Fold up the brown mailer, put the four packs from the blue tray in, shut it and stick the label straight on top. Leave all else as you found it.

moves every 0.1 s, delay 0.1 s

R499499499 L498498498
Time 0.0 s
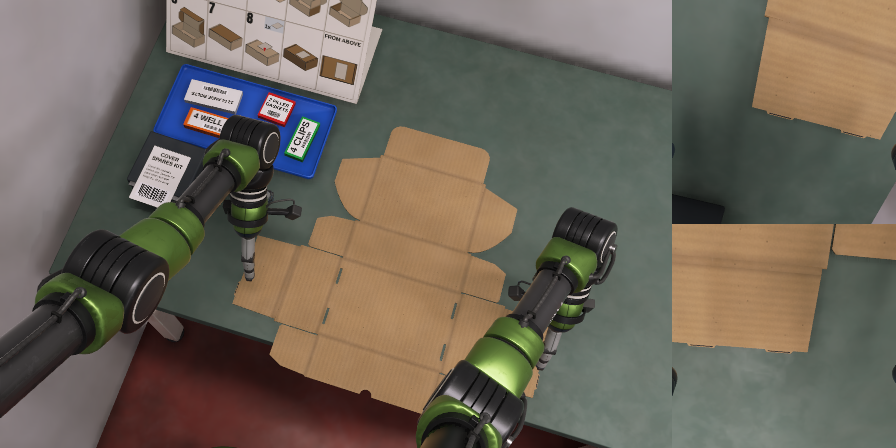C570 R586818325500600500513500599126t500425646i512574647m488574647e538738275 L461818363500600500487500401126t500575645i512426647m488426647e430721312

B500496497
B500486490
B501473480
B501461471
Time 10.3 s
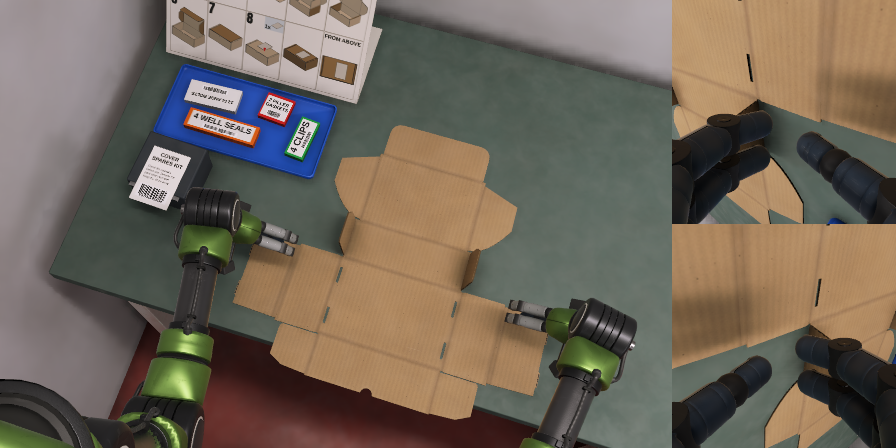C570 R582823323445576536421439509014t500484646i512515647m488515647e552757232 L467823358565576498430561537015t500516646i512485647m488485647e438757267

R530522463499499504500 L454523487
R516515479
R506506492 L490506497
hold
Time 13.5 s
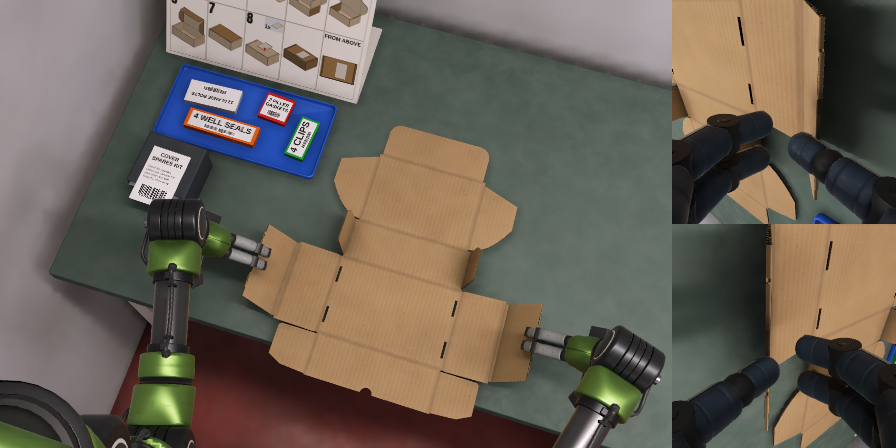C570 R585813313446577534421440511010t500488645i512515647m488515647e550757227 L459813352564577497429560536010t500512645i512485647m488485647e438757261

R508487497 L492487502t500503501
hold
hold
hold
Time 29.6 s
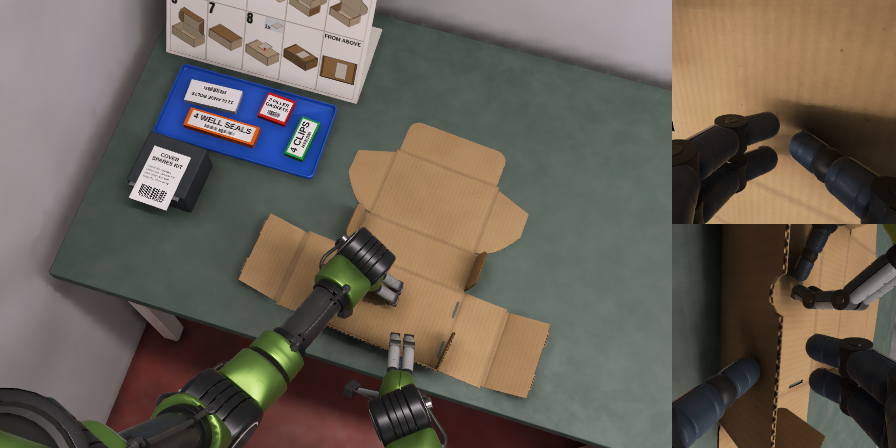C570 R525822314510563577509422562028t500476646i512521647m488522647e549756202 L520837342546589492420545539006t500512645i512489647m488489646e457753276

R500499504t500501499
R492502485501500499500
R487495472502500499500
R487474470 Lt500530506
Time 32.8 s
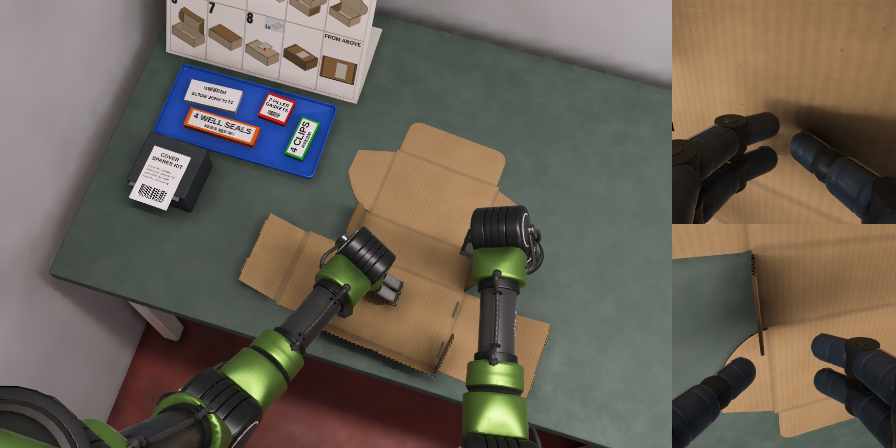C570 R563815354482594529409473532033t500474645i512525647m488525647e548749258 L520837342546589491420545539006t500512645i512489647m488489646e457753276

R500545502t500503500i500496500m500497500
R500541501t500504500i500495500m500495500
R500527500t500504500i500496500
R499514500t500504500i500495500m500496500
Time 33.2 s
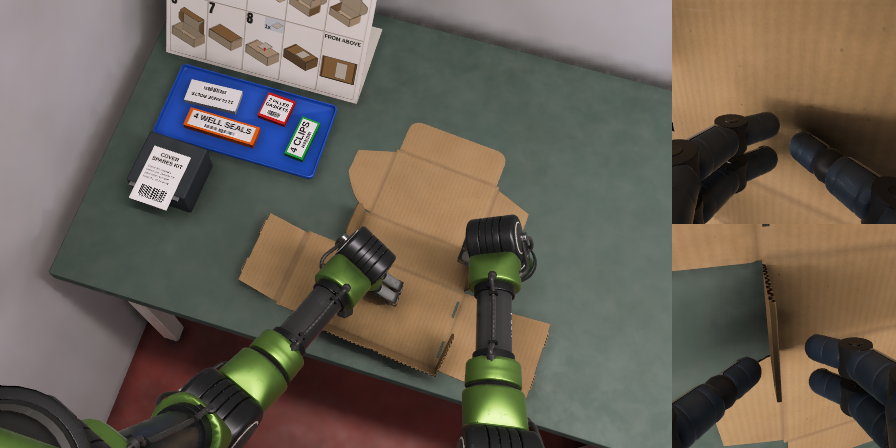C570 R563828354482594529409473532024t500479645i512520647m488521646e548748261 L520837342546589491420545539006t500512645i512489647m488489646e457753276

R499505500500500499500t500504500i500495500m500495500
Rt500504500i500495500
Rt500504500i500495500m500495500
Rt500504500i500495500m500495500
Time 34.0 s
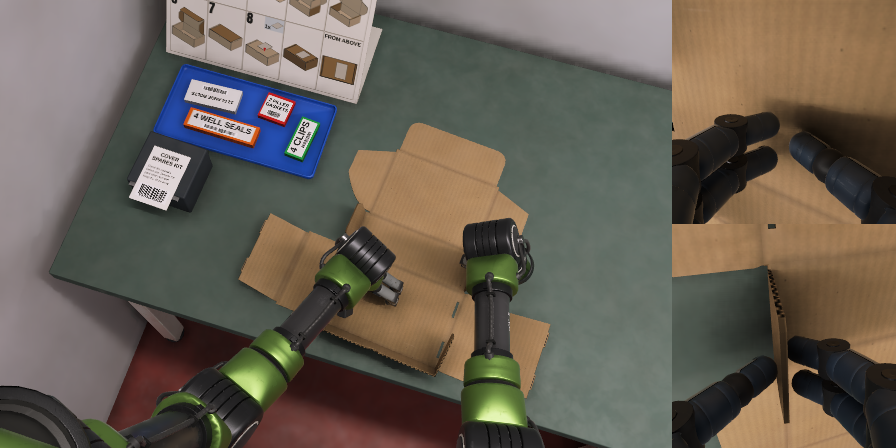C570 R563829354483594529409473532004t500488645i512508647m488510647e548747261 L520837342546589491420545539006t500512645i512489647m488489646e457753276

Rt500504500i500496500m500495500
Rt500501499i500498499m500499499
Rt500508496i500492496m500494497
Rt500516492i500486493m500489494
Rt500520489i500484491m500486493
R499499500i500484492
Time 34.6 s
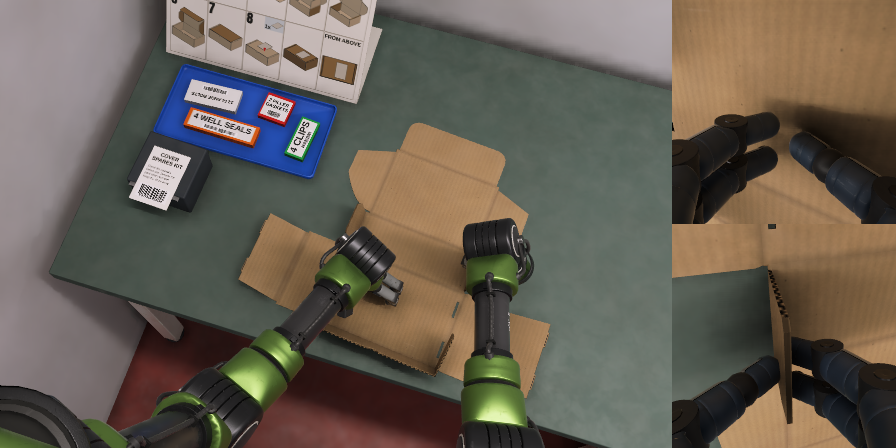C570 R563829354483594529409473532000t500491644i512506646m488506645e548747261 L520837342546589491420545539006t500512645i512489647m488489646e457753276

R498497497501500500500t500518491
R497494494502500499500
R495491489503500499500i500483492
R493489485504500498500
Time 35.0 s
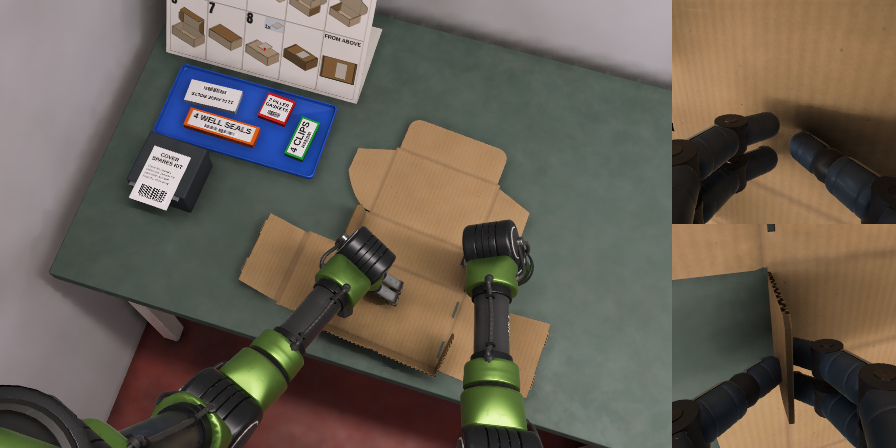C570 R563828353483594530409473531000t500492644i512506646m488506645e547749258 L520837342546589491420545539006t500512645i512489647m488489646e457753276

R491488479504500498500
R489489475505500498500
R487492471505500498500
R486496468505500498500
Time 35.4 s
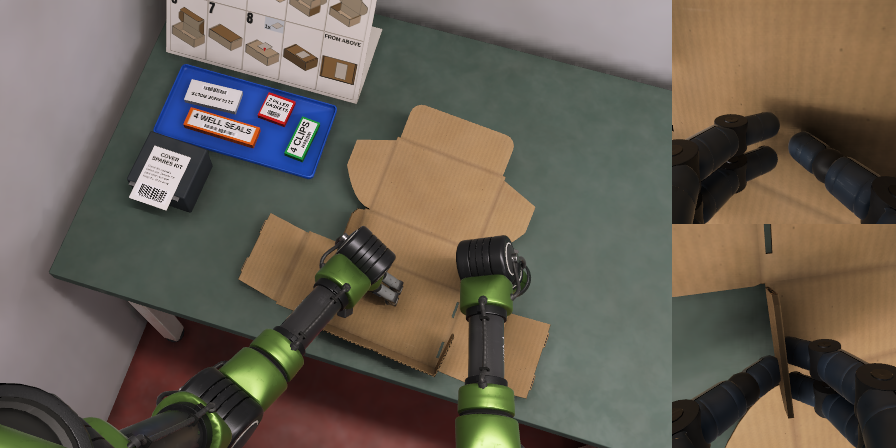C570 R560825347485592536408474530000t500491645i512505647m488506645e545754246 L519837342546589491420545539006t500512645i512489647m488489646e457753276

R485502467505500497500
R485508467506500497500 L497508499
R486513468506499497500 L498497500
R488517471505499498500 L498484500
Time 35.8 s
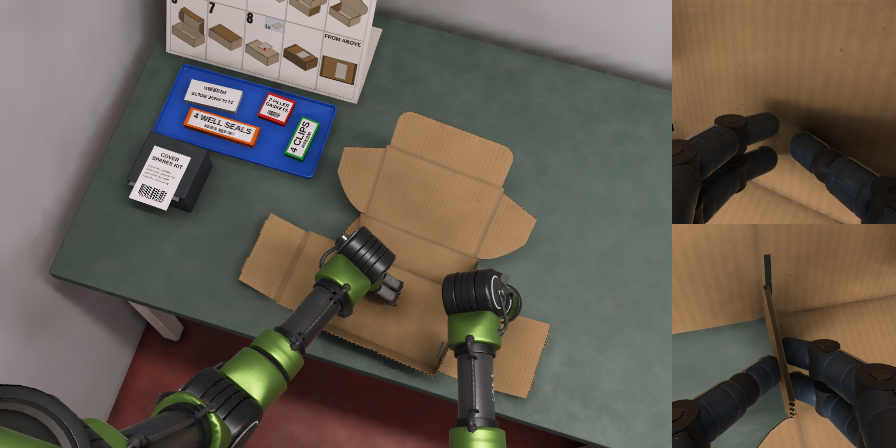C570 R556825338489589543407475528000t500491644i512505647m488507645e544757232 L520837342546589491420545539006t500512646i512489647m488489646e457753276

R491518479 L498464500
R494518487 L496451499500497499500t500520502m500499500
R496515491 L492454498498482492500t500494498
R498512493t500515493i500482490 L486469495494464484500t500498499m500500499
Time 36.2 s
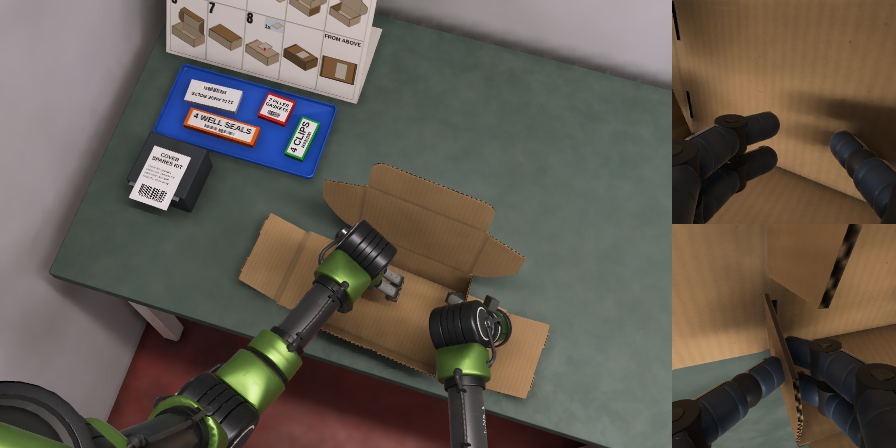C570 R554829333490588547407475526000t500494643i512507647m488508646e543758226 L519825342546588492419545537034t500540651i512489647m488489646e454754272

R499510495 L481484493491450479500t500515497i500506498m500505498
L479490493490443477500t500487497i500499500m500498501
L479492494489441477500t500475494i500500499m500501500
Rt500513494i500481489m500483493 L479494493487441477500t500467493i500499499m500500499
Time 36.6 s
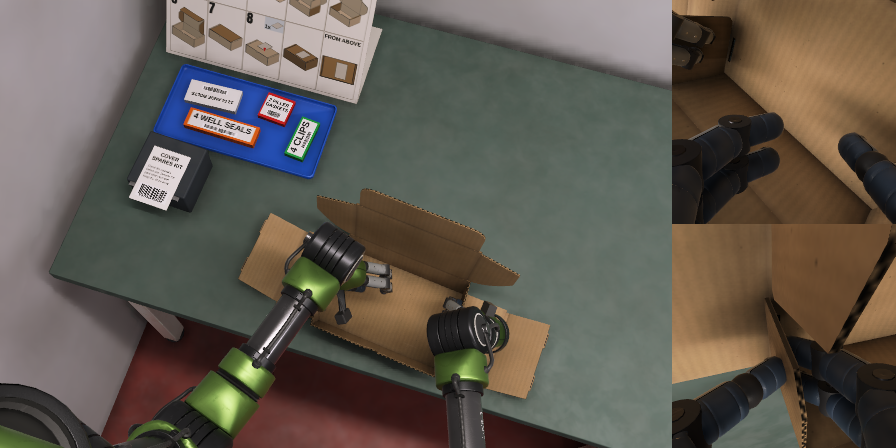C570 R553830331490587547407475526000t500494643i512507647m488508646e543758225 L514819341563576516425565488027t500534649i512490646m488490646e444757260

L479495494486442477500t500493498i500494501m500494501
L479496494484442478500t500501500i500494501m500494501
L479497495483442479500t500506501i500493501m500493501
L479498496480442480500m500495500
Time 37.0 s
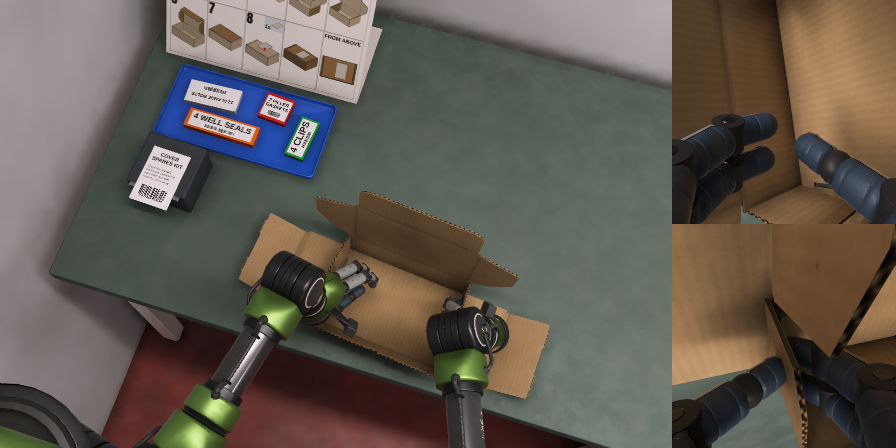C570 R553830331490588547407475526000t500494643i512507647m488509646e543758225 L507817340560565547468573439015t500517645i512485646m488485646e436758248

L480500498478443481500t500511500i500488500m500488500
L481501500475443481500t500504500i500495500m500495500
L482502502473444482500t500510500i500489500m500489500
Ri500480488 L483502503470446482500t500504500i500496500m500496500
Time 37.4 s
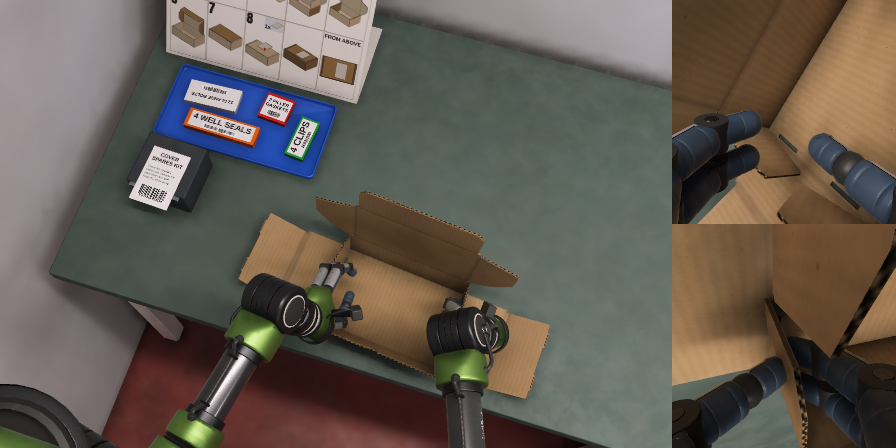C570 R553830331490588547407475526000t500494643i512507647m488509646e543758225 L500817340537568563531555422031t500525645i512477647m488477646e433758243

L483502505468448482500t500511500i500488500m500489500
L483502506466449482500t500504500i500496500m500496500
L483502508464450481500t500510500i500489500m500489500
L483501509463452481500t500504500i500496500m500496500
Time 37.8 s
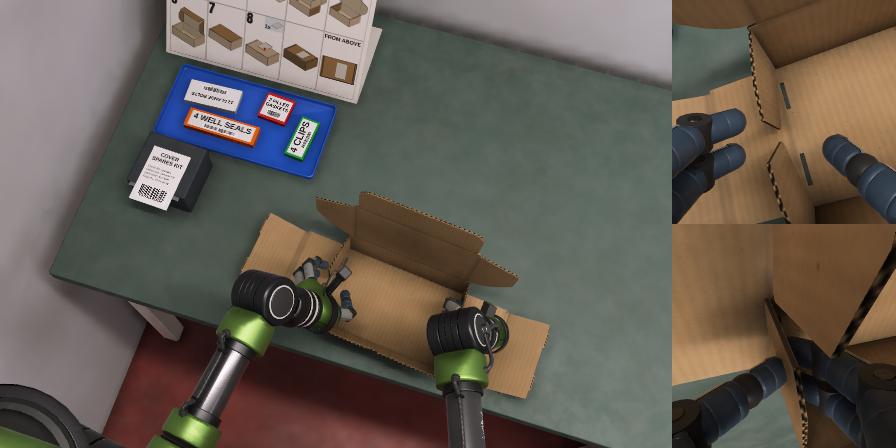C570 R553830331490588547407475526000t500494643i512507647m488509646e543758225 L494818341517584551581517444048t500533645i512468647m488468647e435758245

L483501510462453480500t500511500i500489500m500489500
Rt500512495i500479488 L482501510462453479500t500503500i500497500m500496500
L482502510461453479500t500510500i500490500m500489500
L481502509460454479500t500503500i500496500m500496500
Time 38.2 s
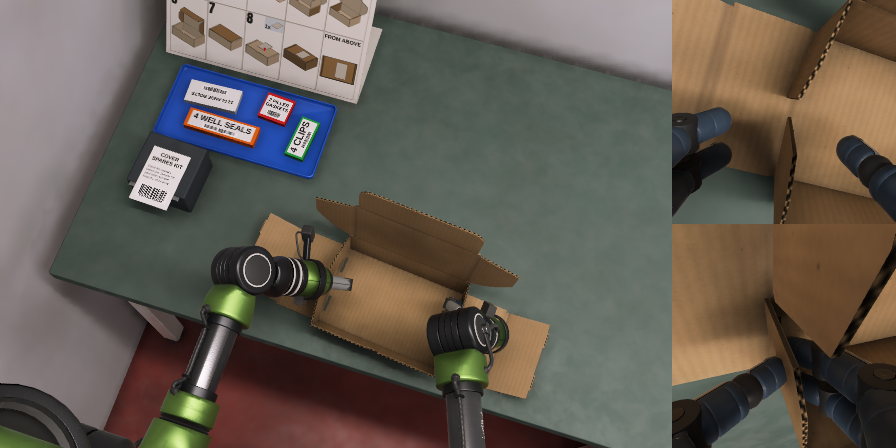C570 R553830331490588547407475526000t500494643i512507647m488509646e543758225 L488819344519596520598481495065t500542645i512460647m488460647e438758251

L481503510460455479500t500511500i500489500m500489500
L481504509460456478500t500504500i500496500m500497500
L480504509460456478500t500511500i500489500m500490500
L480505508460456478500t500504500i500496500m500496500
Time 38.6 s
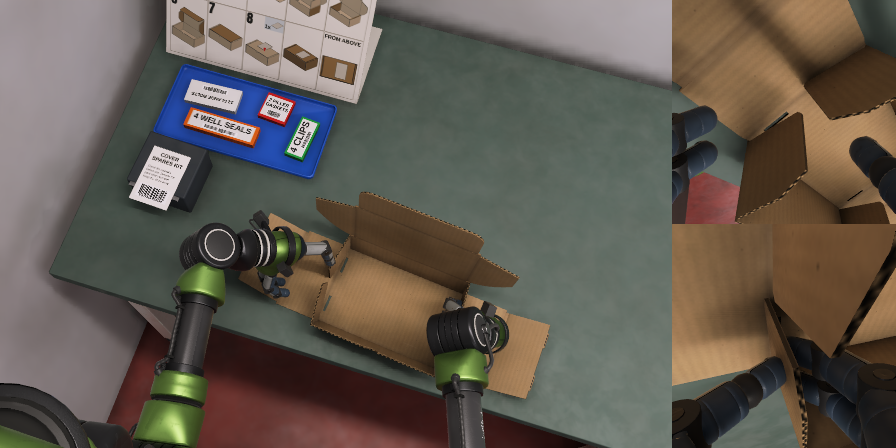C570 R553830331490588547407475526000t500494643i512507647m488508646e543758225 L482820346541591491578470554082t500550646i512451647m488451647e438758258

L480505507459456477500t500511500i500489500m500489500
L481506506461459478500t500516500i500484500m500483500
L487504505472471484500t500516501m500485501
L493502503485484492500i500488500m500488500
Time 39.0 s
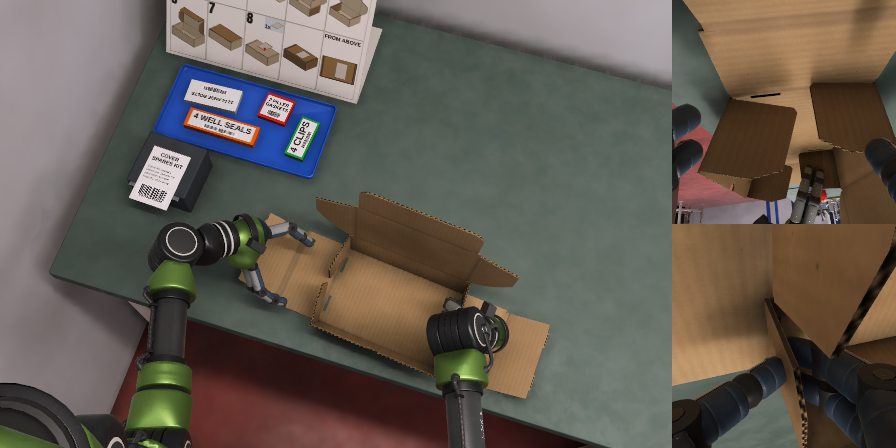C570 R553830331490588547407475526000t500494643i512507647m488508646e543758225 L476821348570569481535490593113t500565646i512436647m488436647e437758261

Rt500511496i500478487 Lt500507499i500493499m500493499
Lt500504499
hold
Li500499500
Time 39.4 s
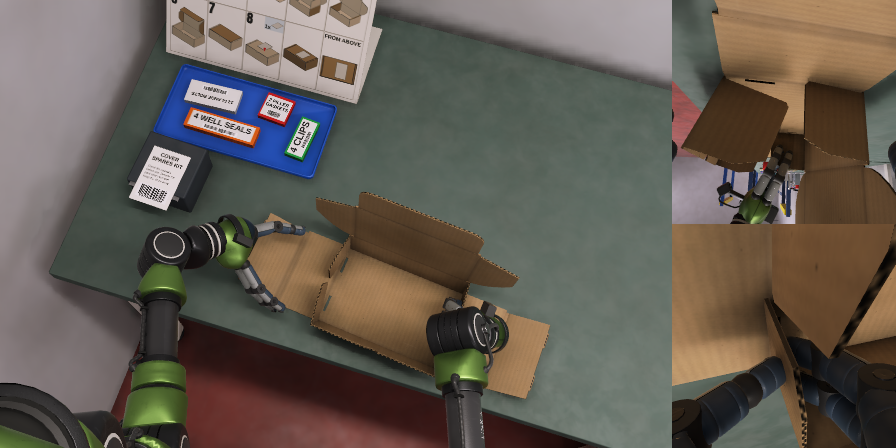C570 R553830331490588547407475526000t500494643i512506647m488508646e543758225 L475821349574564482527496596126t500575645i512427646m488426647e437758261

hold
L501500499
L501500498
hold
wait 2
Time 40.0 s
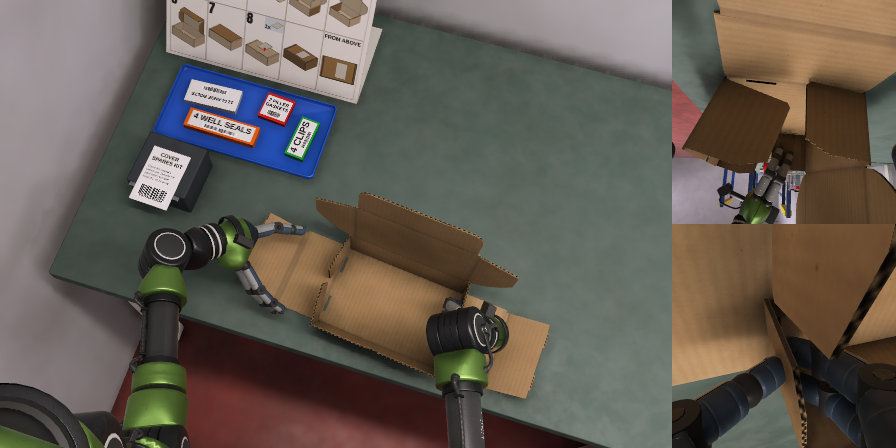C570 R553830331490588547407475526000t500494643i512506647m488508646e543758225 L475821349574565482527496596126t500575645i512426647m488426647e437758261

hold
Lt500504498i500495498m500495498
Lt500514493i500486493m500486493
Lt500522486i500477487m500477487
Lt500523483i500477484m500477484
Rt500510496i500478486m500483492 Lm500484488
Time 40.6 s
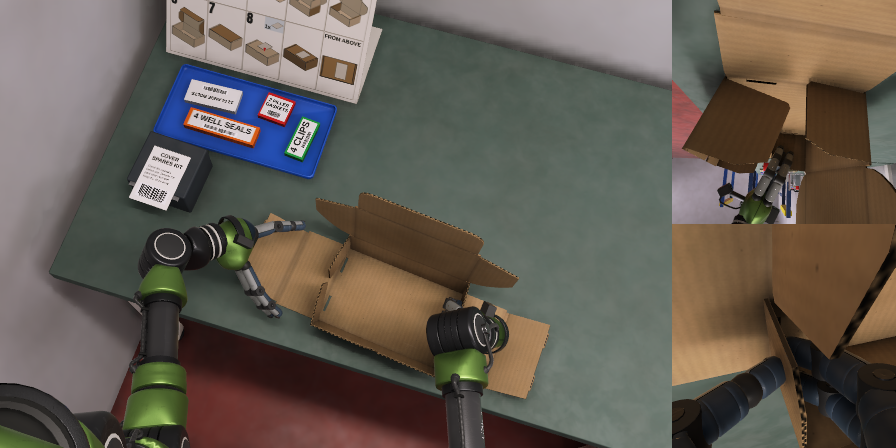C570 R553830331490588547407475526000t500494643i512506647m488508646e543758225 L475821349574565482527496596126t500592636i512409638m488409638e437758261

Li500492493
hold
hold
L521516493500500498500
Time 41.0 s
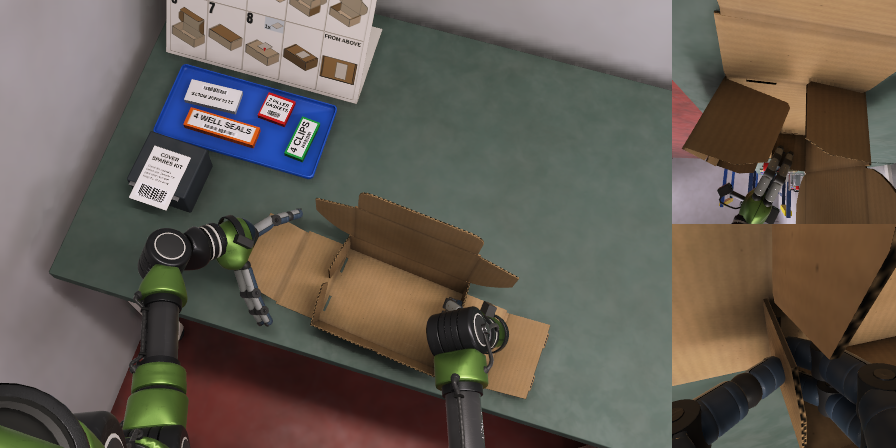C570 R553830331490588547407475526000t500493643i512506647m488508646e543758225 L475821349574565482527496596126t500601628i512398629m488398629e437758261

L541531487499500496500
L552539484499500494500
L548534488499501494500
L535523492498501495500
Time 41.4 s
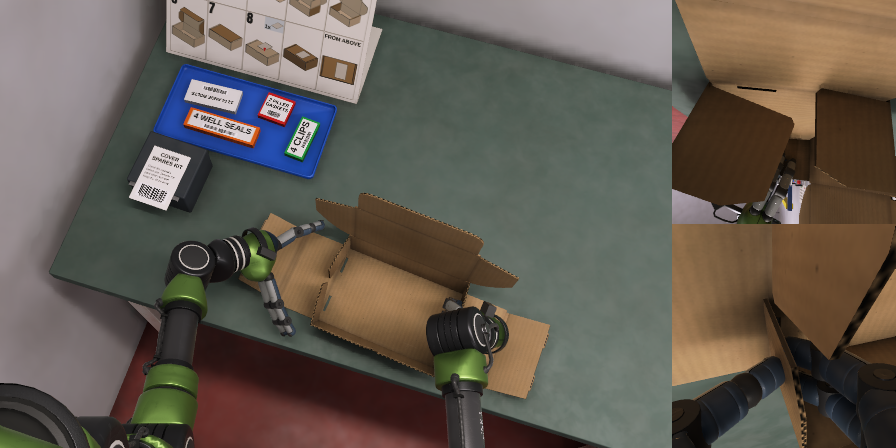C570 R553830331490588547407475526000t500493643i512506646m488508646e543758225 L489832345578560481527496596126t500601628i512398629m488398629e438757263

L523513497497501497500
L516507502497502498500
L513502506497503498500
L510501506498503498500
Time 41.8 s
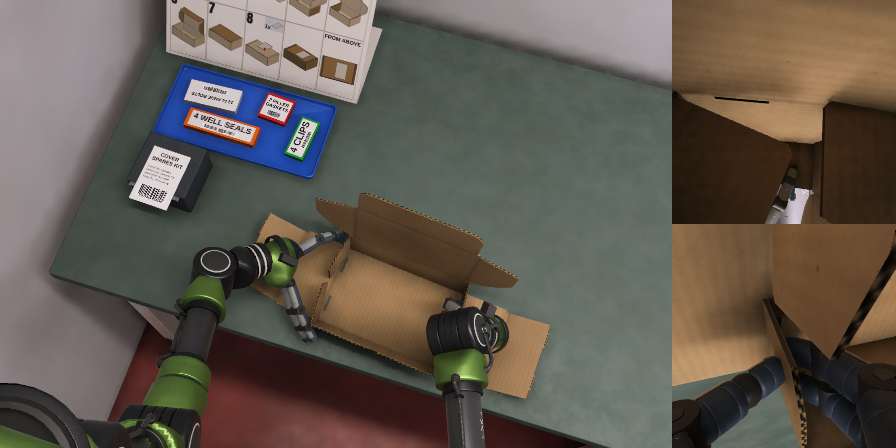C570 R553830331490588547407475526000t500493643i512506646m488508646e543758225 L496835345579557477529498596126t500601628i512398629m488397628e440756269

Rt500510497i500477486 L506499504499502499500
L506499500499504500500
L507499498499506501500m500502501
L508498498499507501500
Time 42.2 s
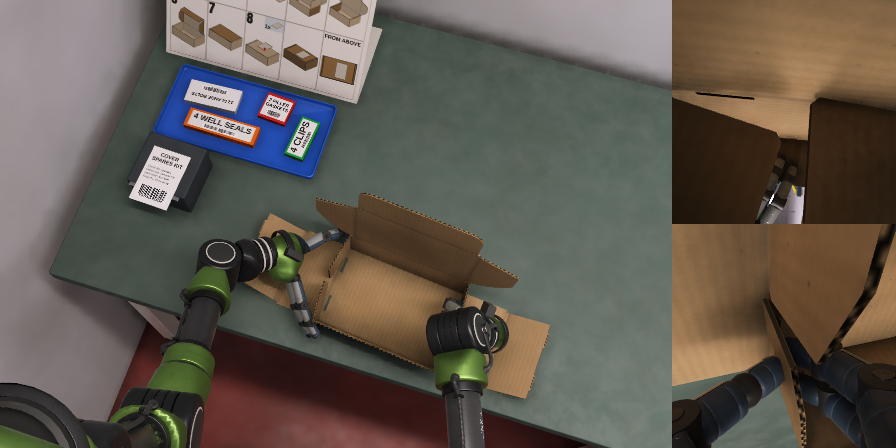C570 R553830331490588547407475526000t500493644i512506646m488508646e543758225 L498835346578556473534499594126t500601628i512398629m488397628e440755274

L506498499
L504498500500503500500
Lm500499499
hold
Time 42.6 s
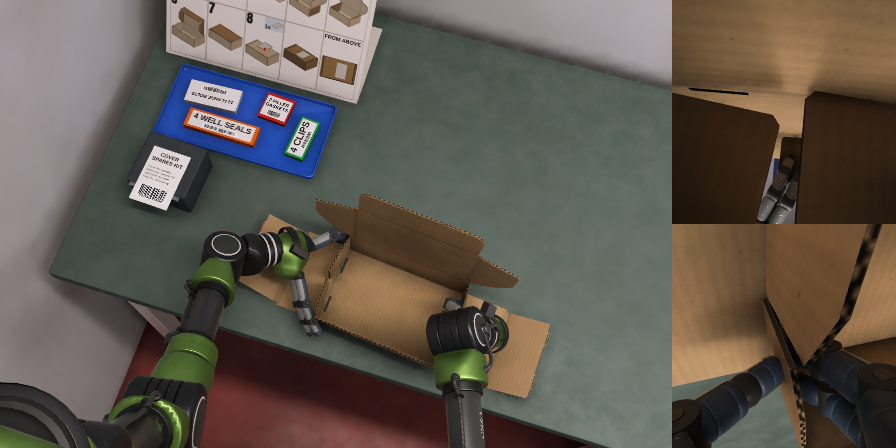C570 R553830331490588547407475526000t500493644i512506646m488508646e543758225 L499834345577556468538499592126t500601628i512398629m488400630e441755276

Lt500495503i500505503m500501500
L501500500t500494504i500506504m500501500
Lt500491506i500510505m500499500
L502500501t500495504i500507504m500498499
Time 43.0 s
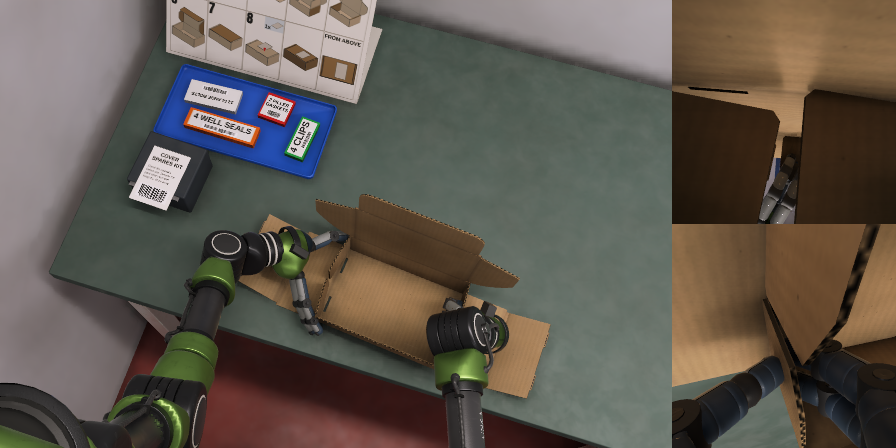C570 R553830331490588547407475526000t500493644i512506646m488508646e543758225 L499834345577555468539499592126t500595632i512404633m488401631e441755276

Lt500495504i500508505
Lt500501499m500500499
Li500505504
Lt500494504i500502501m500501501
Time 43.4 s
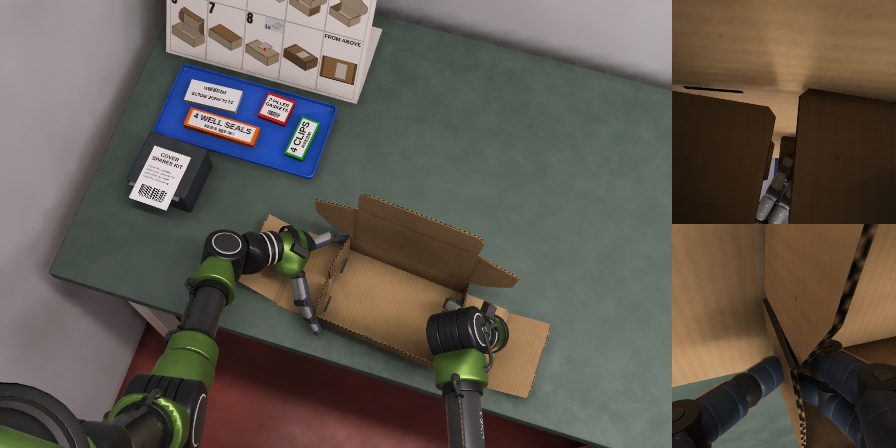C570 R553830331490588547407475526000t500493644i512506646m488508646e543758225 L499834346577556468538499592126t500594633i512411637m488401630e441754277

Lt500491505i500503501m500501501
Lt500492505i500503501
L501500499t500495503i500504502m500504503
Lt500497502i500505503
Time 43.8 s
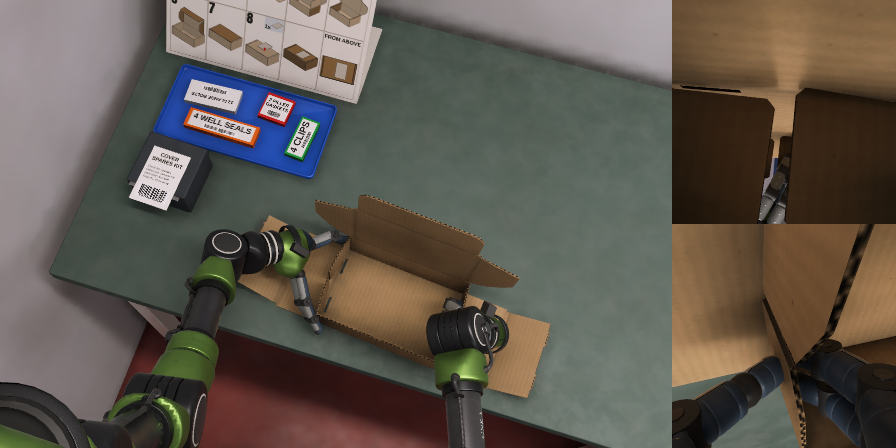C570 R553830331490588547407475526000t500493644i512506646m488508646e543758225 L499834346577556469538499593126t500589636i512411636m488401631e441755277

Lt500498502
hold
hold
Rt500516493i500474482m500479490 L500500499t500496502i500506503
Rt500517492i500473481m500478489 L500500500m500502501
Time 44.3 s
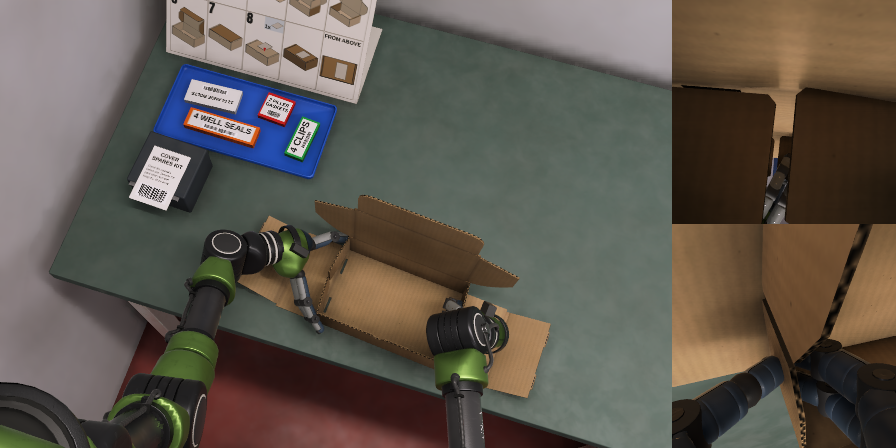C570 R553830331490588547407475526000t500493644i512505646m488508646e543758225 L499834346577556469538499593126t500590636i512412637m488402632e441755277

hold
Li500506504m500501501
hold
R500504499
R500502499
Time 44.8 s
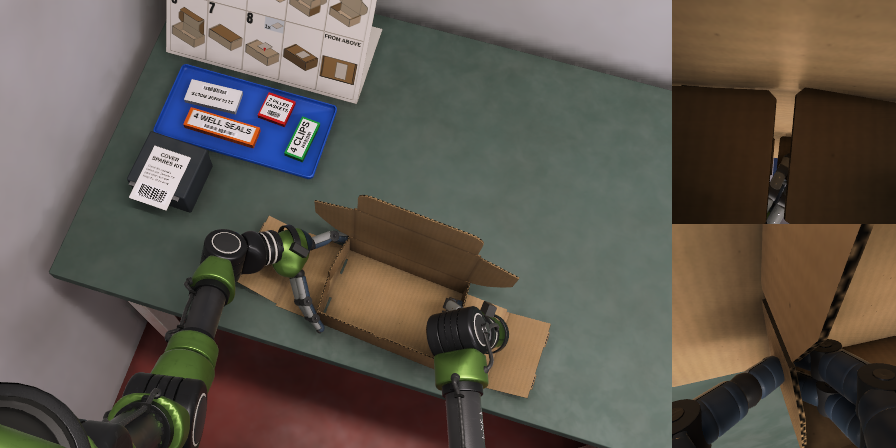C570 R553830331490588547407475526000t500493643i512505646m488508646e543758225 L499834346577556469538500593126t500589637i512413638m488404633e441754277

R500500499
R500499499
R500498499
hold
Rt500513494i500479487m500484492 Li500507504
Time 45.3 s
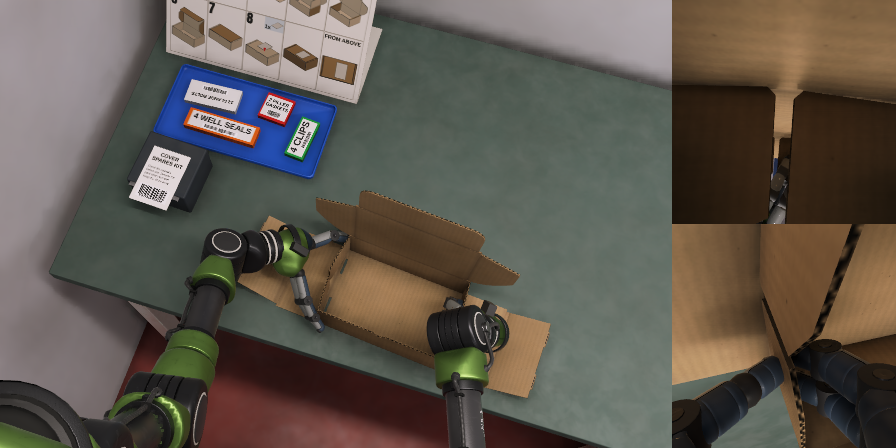C570 R553830331490588547407475526000t500493644i512505646m488507646e543758225 L499834347577556469538500592126t500589636i512412638m488404633e441755277

R499500498t500504498i500492496m500494498
Rt500499500i500501500m500501500
Rt500498500i500502500m500502500
Rt500497500i500503500m500503500
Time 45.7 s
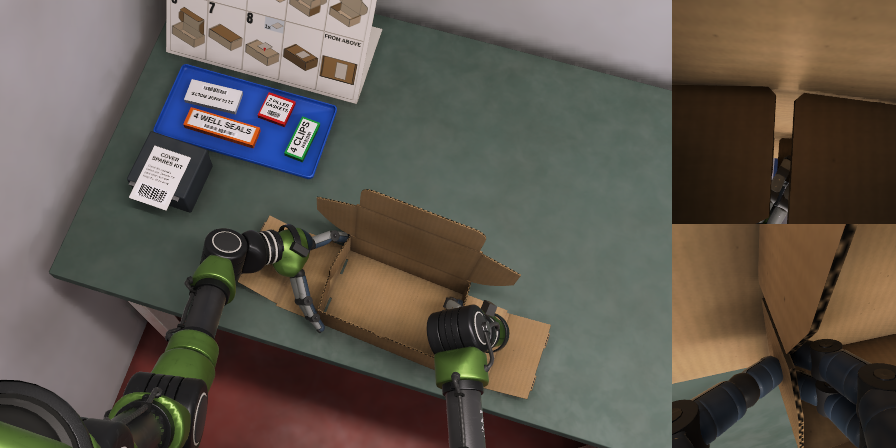C570 R553830331490588546407475526000t500491644i512507647m488509646e543758225 L499834346577556468538500592126t500589636i512413639m488404633e441754277

Rt500496500i500503499m500504499
Rt500488501i500512500m500510500
Rt500491501
hold
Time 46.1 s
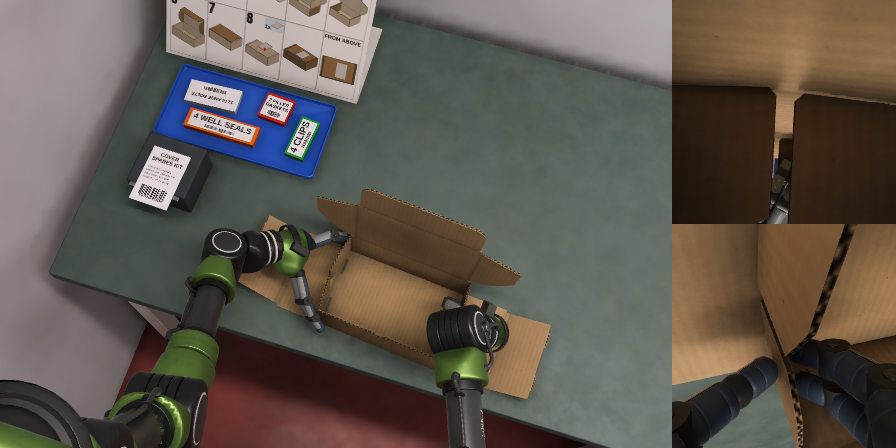C570 R553830331489588546407475526014t500483644i512514646m488515646e543758225 L499834346577556468538500592126t500589636i512413639m488404633e441754277

Rt500498501
R500499499
R500497499
R500494499
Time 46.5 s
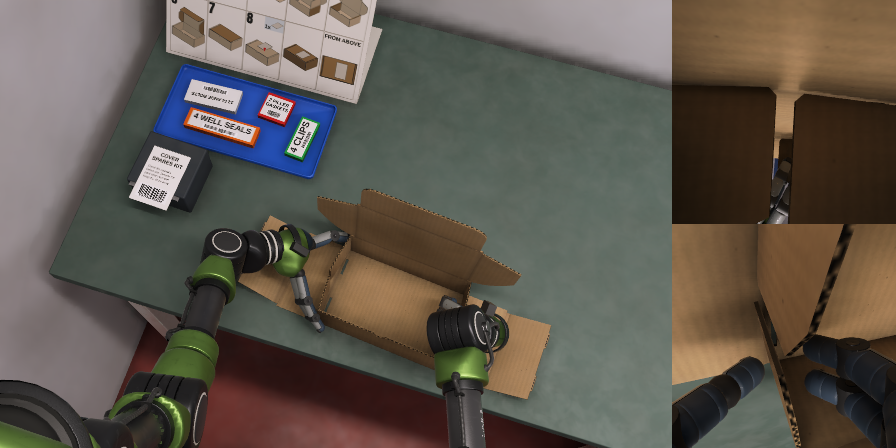C570 R553830331489588546407475526023t500479645i512520647m488520646e543758225 L499834346577556468538500592126t500589636i512413639m488404633e441754277

R500487499
R500478499
R500468499
R503462497500500501500t500498500i500502500m500502500
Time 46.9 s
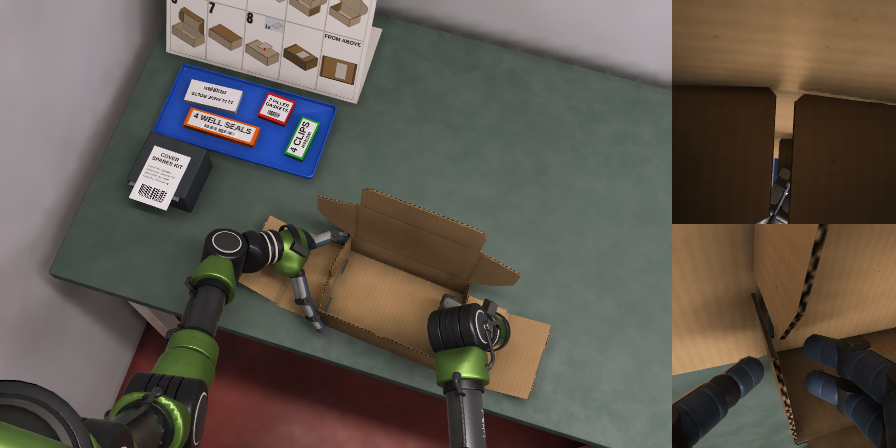C570 R553825331490588546407475526023t500479646i512520647m488520646e543758224 L499834346577556468538500592126t500589636i512413639m488404633e441754277

R520467487499501509500
R540477476498501517500t500496500i500503500m500504500
R557491465497501523500
R564502461498502525500t500497500i500503500m500504500
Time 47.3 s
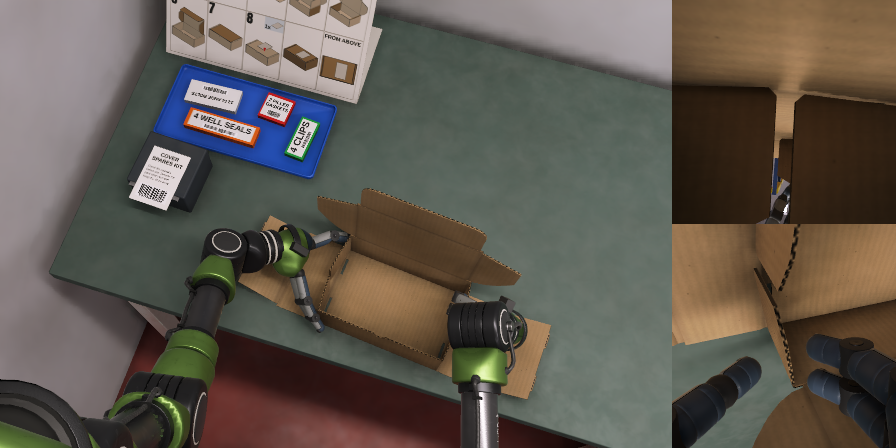C570 R560815327480587545410465528029t500476646i512522647m488522646e544758220 L499834346577556468538500592126t500589636i512413639m488404633e441754277

R567512462499502526500t500498500
R567520465500502527500t500497500i500504500m500503500
R568525467502501528500
R564527469503501527500i500502500
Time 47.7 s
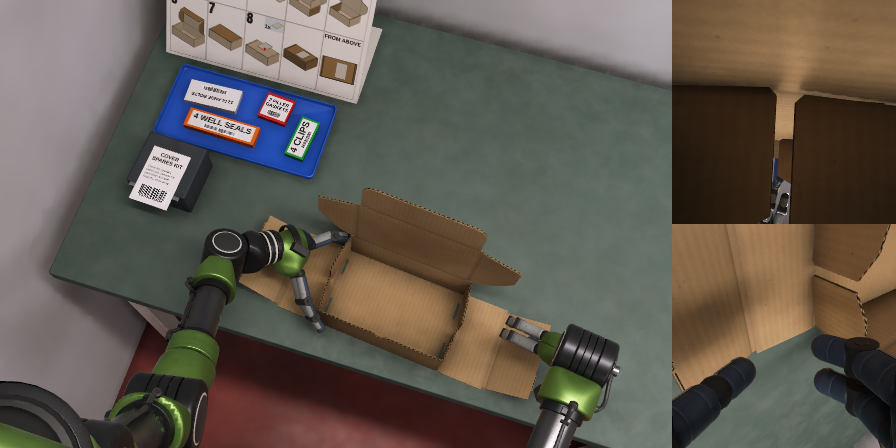C570 R584821314452576544428437530036t500473646i512526647m488526646e548758225 L499834346577556468538500592126t500589636i512413639m488404633e441754277

R546519477503501519500
R525510487502501510500
Lt500496503i500508504m500501501
R501500498 Li500509504
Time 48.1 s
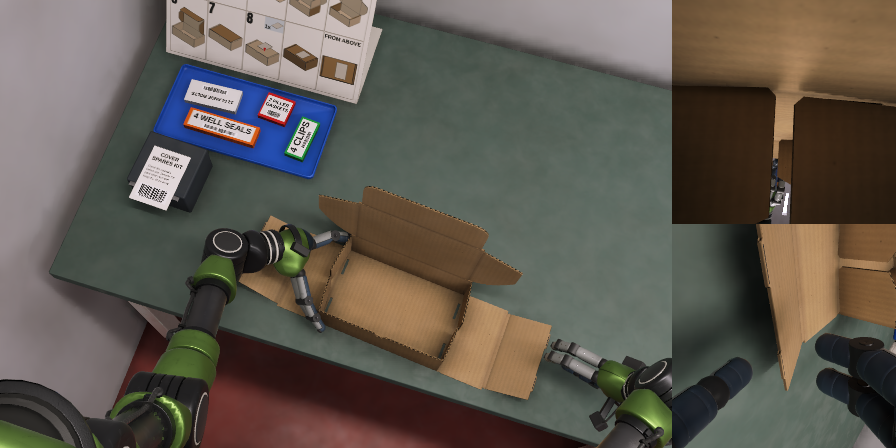C570 R596825309440565546441425528037t500472646i512527647m488527646e557756231 L500835346577556468538500592126t500589636i512413639m488404633e441754277

hold
Lt500495503i500509504m500502501
Lt500494503
Li500509504m500502501
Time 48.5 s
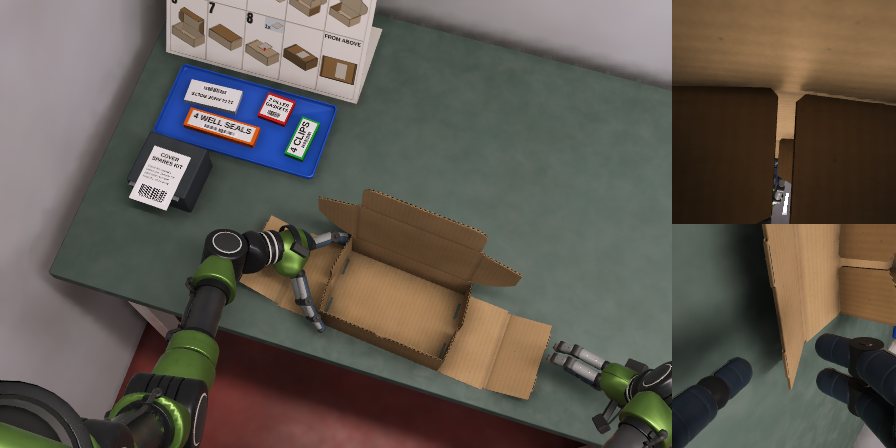C570 R596825308440565546440425529037t500472646i512527647m488527646e557756231 L499834346577556468538500592126t500589637i512414639m488406635e441755277

R500500499 Lt500493503i500511505m500502501
Lt500493504i500512506m500503502
Lt500493504i500513506m500503502
Lt500493504i500514506m500503502
